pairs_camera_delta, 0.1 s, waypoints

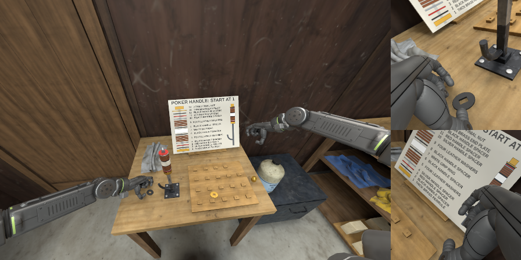R 264 46 612, -31 83 47, -45 -56 69, 26, tips 13 13 90, 13 66 91, 5 37 62, -9 34 56, -18 33 50. L -219 287 616, 42 79 45, -35 60 -72, 23, tips 13 -14 91, 14 -64 91, 5 -36 63, -8 -34 56, -18 -33 50. Base. Camera 620, 0 -78 -62

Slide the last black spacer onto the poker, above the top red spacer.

R: position x=+0 y=+0 z=+0 grip=+1 index index_x=+0 index_y=+0 index_z=+0 middle middle_x=+0 middle_y=-1 middle_z=+0 little little_x=+0 little_y=+0 little_z=+1 | L: position x=+7 y=+12 z=+8 rotation rx=-0.1 ry=-0.7 rz=-0.2 grip=-1 thumb thumb_x=+0 thumb_y=+0 thumb_z=+0 index index_x=+0 index_y=+0 index_z=+0 middle middle_x=+0 middle_y=+0 middle_z=+0 ring ring_x=+0 ring_y=+0 ring_z=-1 little little_x=+1 little_y=+0 little_z=-1 | base forward=+0 left=+0 turn_left=+0.0
